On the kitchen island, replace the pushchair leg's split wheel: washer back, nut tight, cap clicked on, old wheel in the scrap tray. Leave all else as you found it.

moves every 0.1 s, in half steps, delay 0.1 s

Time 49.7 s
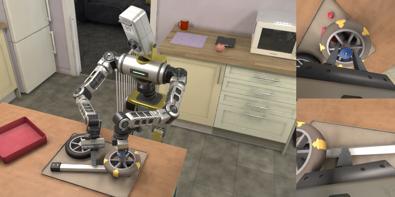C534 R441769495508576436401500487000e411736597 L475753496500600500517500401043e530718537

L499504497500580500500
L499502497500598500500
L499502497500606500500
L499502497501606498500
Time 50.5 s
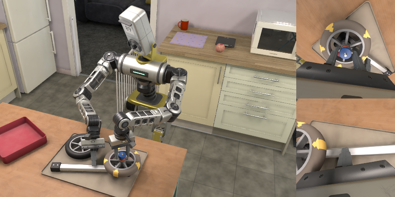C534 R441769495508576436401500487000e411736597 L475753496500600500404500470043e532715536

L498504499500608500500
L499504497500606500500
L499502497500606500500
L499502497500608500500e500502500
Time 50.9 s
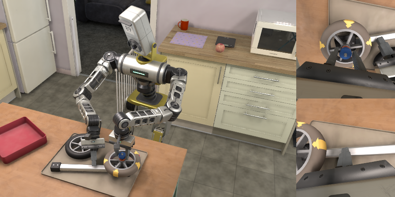C534 R441769495508576436401500487000e411736597 L475753496500600500418500557043e533713536

L499502497500608500500
L499504497500608500500
L499502497500606500500
L499502497501606498500
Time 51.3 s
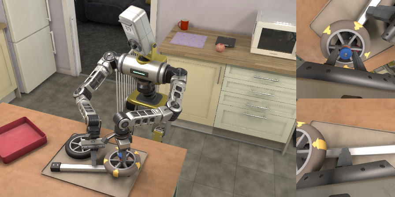C534 R441769495508576436401500487000e411736597 L475753496500600500475500597043e533713536

L499502497501608498500
L498502496500608500500
L499502497502608501500
L499502497502608501500
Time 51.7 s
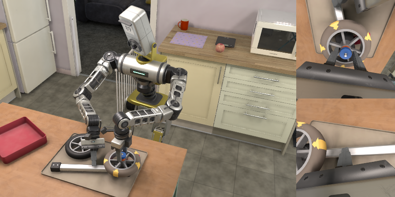C534 R441769495508576436401500487000e411736597 L475753496500600500553500585043e533711536

L499504497500606500500
L499504497500606500500
L499502497500608500500
L499502497500608500500
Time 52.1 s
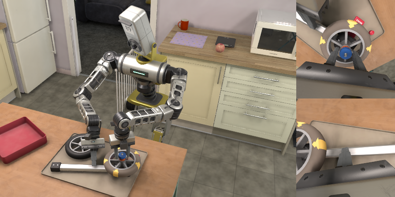C534 R441769495508576436401500487000e411736597 L475753496500600500599500510043e534710535

L497502498501608498500
L498502496501602498500
L499502497500576500500
L499504497500544500500
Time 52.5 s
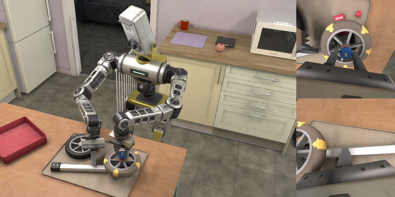C534 R441769495508576436401500487000e411736597 L475753496500600500582500443043e534709535

L499504497500520500500
hold
hold
L499502497500500500460
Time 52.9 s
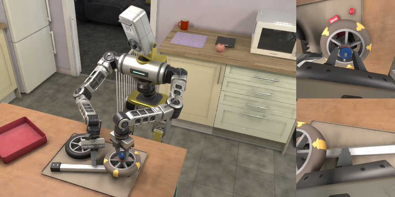C534 R441769495508576436401500487000e411736597 L475753496500600500576500436043e534709535

L499502497500500500460
L499502497501500498466
hold
hold
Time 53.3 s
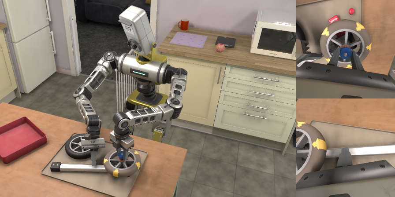C534 R441769495508576436401500487000e411736597 L475753496500600500576499435034e534709535

hold
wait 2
L499504497502472501500
L499504497502442501500
L499502497500418500500
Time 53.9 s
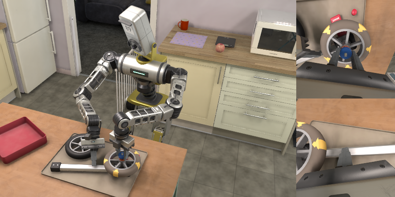C534 R441769495508576436401500487000e411736597 L475753496500600500588500453034e534709535

Re506508499 L499502497500402500500e499510502
L498502499500394500500
L498504499500392500500
L499502497500390500500
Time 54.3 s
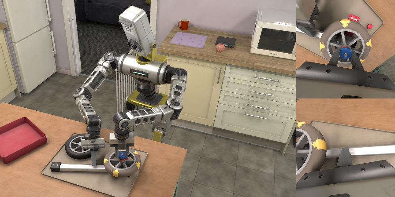C534 R441769495508576436401500487000e411737597 L475753496500600500596500528034e534710535

L499502497500390500500
L499502497500392500500
L499504497502392501500
L499502497502390501500
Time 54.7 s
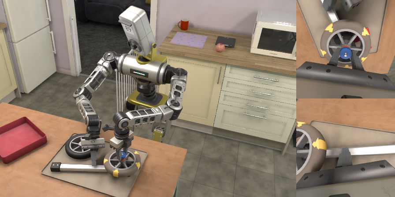C534 R441769495508576436401500487000e411737597 L475753496500600500554500584034e534711536

L498502496500390500500
L498502496500392500500
L499502497500392500500
L499502497500392500500e497510501
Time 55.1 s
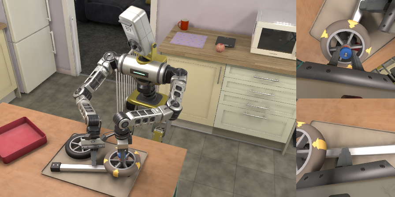C534 R441769495508576436401500487000e411737597 L475752496500600500465500594034e533712536

L499502497500390500500
L498504496500390500500
L498504496500392500500
L499502497500392500500
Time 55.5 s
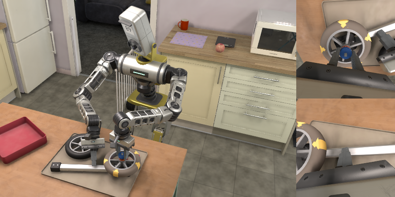C534 R441769495508576436401500487000e411737597 L475753496500600500408500538034e533714536

L499502497500390500500
L499502497500390500500
L499502497500392500500
L499502497502392501500e490512501
